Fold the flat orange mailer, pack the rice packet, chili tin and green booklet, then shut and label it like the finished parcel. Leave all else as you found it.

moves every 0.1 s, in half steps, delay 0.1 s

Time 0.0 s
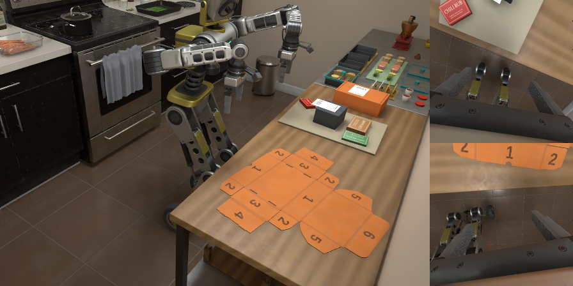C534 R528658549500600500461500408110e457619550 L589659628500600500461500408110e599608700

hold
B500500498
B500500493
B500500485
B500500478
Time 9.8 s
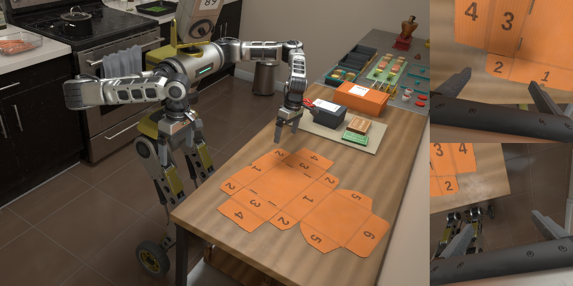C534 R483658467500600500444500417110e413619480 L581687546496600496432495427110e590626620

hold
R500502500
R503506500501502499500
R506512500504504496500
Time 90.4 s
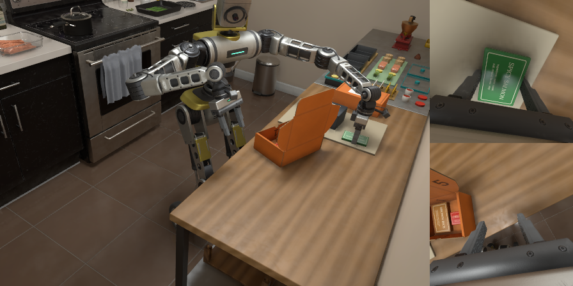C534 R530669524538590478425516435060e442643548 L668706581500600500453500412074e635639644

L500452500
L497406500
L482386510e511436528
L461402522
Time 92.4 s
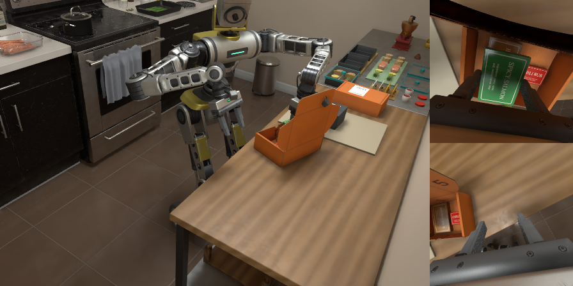C534 R530669524538590478425516435060e442643548 L595684561500600501421500439074e624624629

hold
hold
hold
hold
L506528495
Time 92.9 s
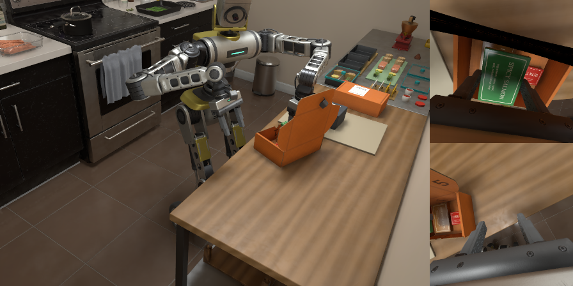C534 R530669524538590478425516435060e442643548 L595684560500600500421500439074e622625627

L509558489500502500500
L505574490
L502572496
L500554500
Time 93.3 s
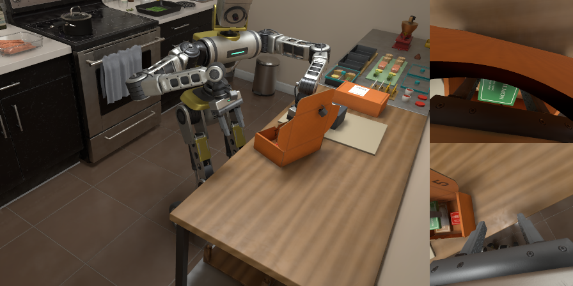C534 R530669524538590478425516435060e442643548 L596694559500600500420500440074e622630626

L500534500499500499510
L500516500500500500509
L500506500
hold
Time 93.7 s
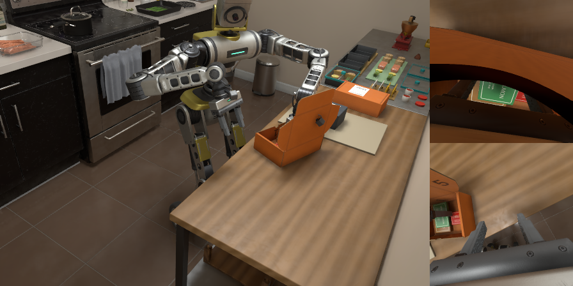C534 R530669524538590478425516435060e442643548 L596703559500600500420500440083e621635625

hold
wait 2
L500462500e503472506
R503498500503502500500 L500424503
R520488504517520495500 L498408510
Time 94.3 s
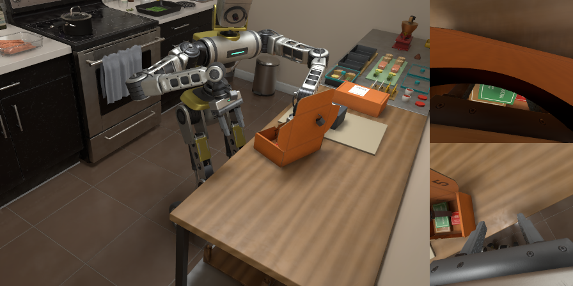C534 R530669524538590478425516435060e442644548 L596700559500600500420500440083e621633625

R538480509532540493496 L500416521500496500493
R549476513539550492500 L513426529497476505500
R549474513540552494490 L528432534494454511483
R549474513540552497500 L542442538493440517500
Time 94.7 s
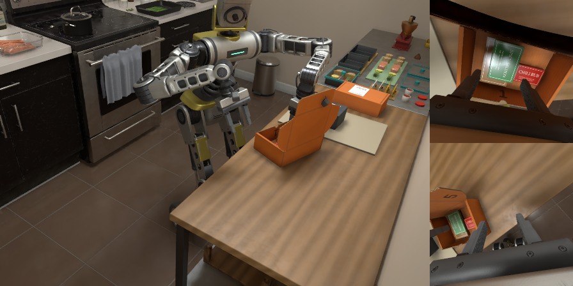C534 R537665526537592487413529460056e451645544 L597682563499600499425498434076e625623630

R549474513538552498490 L550450538495434521483
R549476510538552501500 L556454538496430522500
R548476508540554502492 L556454538499430523486
R548476505538554504500 L556452538502432523500e527486569
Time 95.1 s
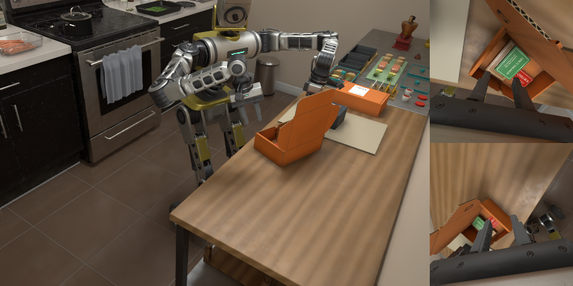C534 R547659528536593500407536505036e466644539 L607670571487599491465487407042e634620645

R548476497539552505500 L556452538503434524500
R547478487538552506500 L558454534504434526500
R544484480538552509500e554478497 L558454523507434529500
R541486474538552512500e550462498 L560458495508434530500
